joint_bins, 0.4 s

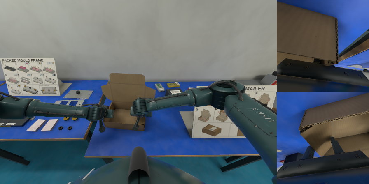R joints 82 15 -107 102 49 -78 102, 467 -20 60, 47 -6 -88, 10 99 -1, 50. L joints 85 46 -121 111 28 -51 91, 499 194 30, 60 -6 -80, 10 99 1, 9. Torso joints 388. Base. Head 0 40. Camera 112 0 546, 77 0 -64, 0 -100 0

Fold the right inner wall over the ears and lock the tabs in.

126 132 123 132 114 130 133 94 128 128 128 128 128 128 128 19 128 128 128 128 128 128
